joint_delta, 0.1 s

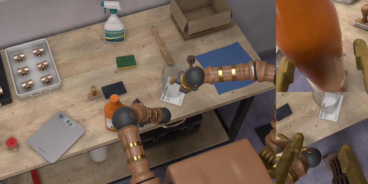R joints 151 14 57 105 118 65 116, 454 -50 342, 45 -5 -89, -60 -75 -26, 62. L joints 106 1 41 93 67 99 151, 535 193 97, 49 78 -38, 85 -53 0, 100. Torso joints 463. Camera -336 456 1697, 51 -20 -84, -36 -93 1

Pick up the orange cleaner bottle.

L498508494492494491493500
